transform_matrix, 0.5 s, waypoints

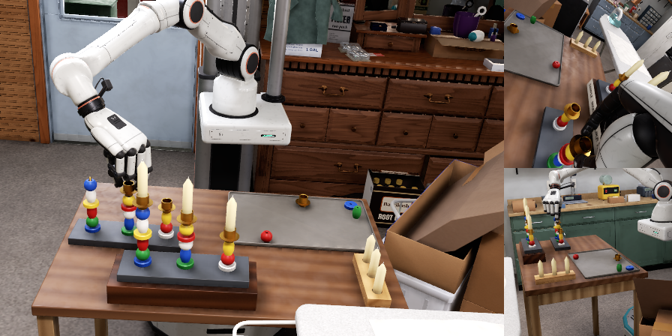R 641 -315 169, 0 2 -100, 51 86 2, 15, tips 18 40 176, 25 90 178, 10 63 99, -14 59 88, -31 58 79. Camera 1935 -219 874, -88 14 -45, 12 99 8
matrix: -0.862 0.507 -0.001 0.641 0.507 0.862 0.020 -0.315 0.011 0.017 -1.000 0.169; gripper: 0.015; thumb: 0.018 0.040 0.176; index: 0.025 0.090 0.178; middle: 0.010 0.063 0.099; ring: -0.014 0.059 0.088; little: -0.031 0.058 0.079

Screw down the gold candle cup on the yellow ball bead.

matrix: -0.862 0.507 -0.001 0.641 0.506 0.862 0.020 -0.315 0.011 0.017 -1.000 0.169; gripper: 0.000; thumb: 0.009 0.058 0.175; index: 0.036 0.073 0.176; middle: 0.010 0.063 0.098; little: -0.030 0.058 0.079
